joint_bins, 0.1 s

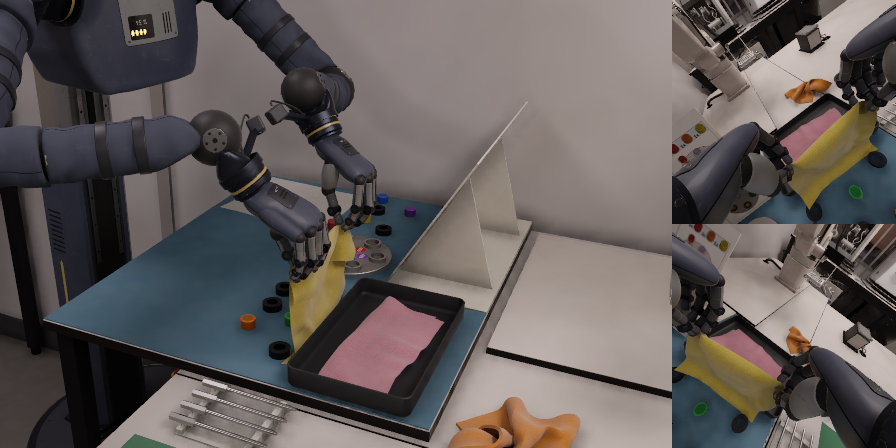R joints 46 45 -57 101 49 -58 33, 567 -165 169, -5 13 -99, 95 32 0, 1, tips 17 41 123, 21 65 125, 4 47 126, -12 51 122, -28 53 109. L joints 44 17 -62 102 16 -86 69, 534 -4 169, 0 -14 -99, -100 -5 1, 0, tips 16 -41 122, 20 -55 124, 4 -55 124, -13 -53 122, -28 -54 109. Torso joints 770. Base. Camera 1140 -940 670, -50 76 -41, 83 56 2

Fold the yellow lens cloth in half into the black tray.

128 124 127 121 128 131 125 0 128 128 128 128 128 128 128 128 128 128 128 128 128 128 128 128 128 128 121 128 134 126 1 128 128 128 128 128 128 128 128 128 128 128 128 128 128 128 128 128 128 128
